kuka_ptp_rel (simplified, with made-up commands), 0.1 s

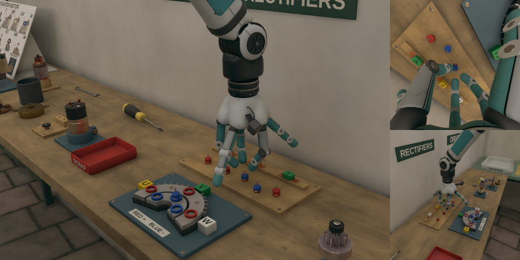R joints 3 53 90 0 37 -98, 644 -26 875, 0 0 -100, -9 100 0, 24, tips 0 -20 147, 113 -36 129, 12 16 147, -11 16 147, -113 -37 129. Torso joints 778. Camera 98 -645 1309, 52 76 -40, 81 -59 -5

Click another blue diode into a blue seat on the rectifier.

PTP_REL {A1 0.01, A2 0.29, A3 -0.11, A4 0.00, A5 -0.18, A6 -0.01}
GRIP(23.7)
